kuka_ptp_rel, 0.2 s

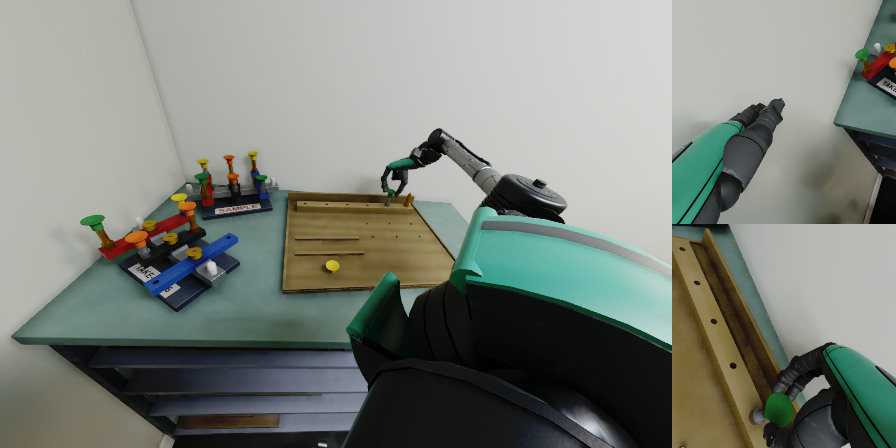R joints 122 100 -105 50 105 -66 -42, 327 -788 960, -1 1 -100, 98 -20 -1, 28, tips 15 25 124, 24 67 126, 7 68 125, -10 42 58, -22 41 52. L joints 121 51 -68 125 89 -105 71, 392 125 1190, 0 1 -100, -100 0 0, 29, tips 55 -104 74, 27 -143 97, 4 -154 102, -18 -145 97, -39 -121 88. Torso joints 236. Base. Head -55 31. Camera 111 -74 1303, 41 -70 -58, -81 -57 11

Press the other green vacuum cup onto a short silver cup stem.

R: PTP_REL {A1 -0.26, A2 0.11, A3 -0.80, A4 0.14, A5 0.79, A6 0.79, A7 -0.23}
R: GRIP(12.6)
L: GRIP(29.5)
